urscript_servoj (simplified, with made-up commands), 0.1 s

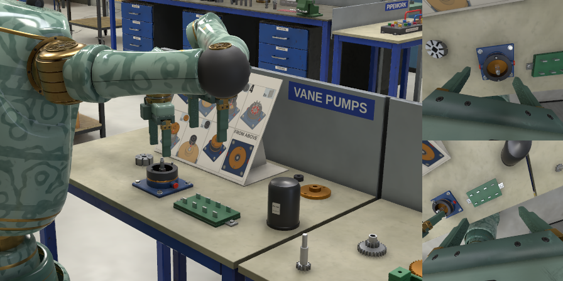R joints 115 58 -91 128 -119 112 -146, 427 -228 220, 0 0 -100, 0 -100 0, 110. L joints 83 17 -80 110 115 -125 -56, 432 20 107, 0 0 -100, -15 -99 0, 94. Torso joints 194. Base. Camera -284 -1441 659, 48 82 -31, 86 -51 0
right: servoj([1.9999, 1.0044, -1.5933, 2.2364, -2.0736, 1.9624, -2.5501])
right: rq_move(0)
left: servoj([1.4525, 0.2990, -1.3895, 1.9255, 2.0010, -2.1755, -0.9696])
left: rq_move(37)
set_torso([0.194])
set_base([0.000, 0.000, 0.0000])

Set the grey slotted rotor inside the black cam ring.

left: servoj([1.4515, 0.4402, -1.3632, 1.9927, 2.0238, -2.1676, -0.9667])
left: rq_move(100)
set_base([0.000, 0.000, -0.0001])
